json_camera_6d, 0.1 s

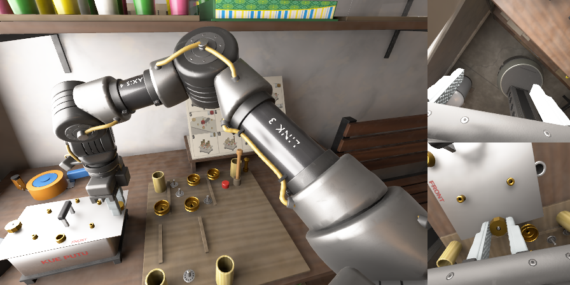R -248 164 515, 0 85 53, -15 -52 84, 26. L -502 251 88, 0 85 52, 76 -34 55, 110. Base. Head -34 32. Camera 541, 0 -85 -53
{"right": {"position": [-0.248, 0.164, 0.515], "rotation": [-0.989, 0.075, -0.126, -0.147, -0.524, 0.839], "gripper": 0.026}, "left": {"position": [-0.502, 0.251, 0.088], "rotation": [-0.648, -0.398, 0.650, 0.762, -0.339, 0.552], "gripper": 0.110}, "base": [0.000, 0.000, 0.000], "head": [-0.600, 0.553]}

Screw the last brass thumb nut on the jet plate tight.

{"right": {"position": [-0.249, 0.163, 0.516], "rotation": [-0.939, -0.188, 0.287, 0.343, -0.489, 0.802], "gripper": 0.000}, "left": {"position": [-0.502, 0.251, 0.088], "rotation": [-0.648, -0.398, 0.650, 0.762, -0.339, 0.552], "gripper": 0.110}, "base": [0.000, 0.000, 0.000], "head": [-0.600, 0.553]}
